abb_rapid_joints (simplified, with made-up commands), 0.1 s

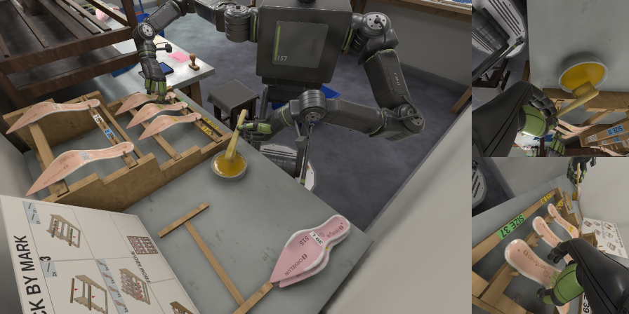R joints 84 131 -94 118 124 -50 -96, 238 -515 871, 36 -26 -90, 53 85 -3, 59, tips 14 10 125, 21 84 125, 4 85 125, -10 40 66, -22 39 60. L joints 59 23 -66 109 -96 60 -2, 395 -131 906, 11 -99 -6, 28 -3 96, 4, tips 14 -38 124, 21 -55 122, 4 -59 125, -12 -55 120, -28 -65 110. Torso joints 329. Base. Camera 924 -16 1387, -65 -16 -75, -23 97 -1
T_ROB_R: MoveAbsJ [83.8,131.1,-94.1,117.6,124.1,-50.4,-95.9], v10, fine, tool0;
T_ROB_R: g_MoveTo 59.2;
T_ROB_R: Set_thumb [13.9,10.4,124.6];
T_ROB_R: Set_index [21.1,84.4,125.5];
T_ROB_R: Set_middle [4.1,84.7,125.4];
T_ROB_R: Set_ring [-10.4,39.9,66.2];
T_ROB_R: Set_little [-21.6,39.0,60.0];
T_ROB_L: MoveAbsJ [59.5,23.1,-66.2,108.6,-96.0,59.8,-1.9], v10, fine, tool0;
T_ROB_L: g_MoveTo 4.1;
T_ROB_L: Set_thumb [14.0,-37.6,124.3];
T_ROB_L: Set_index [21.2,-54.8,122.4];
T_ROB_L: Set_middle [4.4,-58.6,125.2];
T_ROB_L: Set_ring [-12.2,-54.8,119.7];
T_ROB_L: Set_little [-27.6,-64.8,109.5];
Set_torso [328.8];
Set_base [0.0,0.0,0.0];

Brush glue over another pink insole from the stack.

T_ROB_R: g_MoveTo 58.8;
T_ROB_R: Set_thumb [14.3,10.2,124.4];
T_ROB_R: Set_index [21.1,84.2,125.5];
T_ROB_R: Set_middle [4.1,84.5,125.4];
T_ROB_R: Set_ring [-10.5,40.0,66.1];
T_ROB_R: Set_little [-21.0,39.0,60.4];
T_ROB_L: g_MoveTo 0.0;
T_ROB_L: Set_thumb [15.7,-51.7,119.4];
T_ROB_L: Set_index [20.6,-47.4,119.3];
T_ROB_L: Set_middle [4.4,-58.5,125.1];
T_ROB_L: Set_ring [-11.4,-52.5,119.0];
T_ROB_L: Set_little [-27.7,-64.8,109.5];
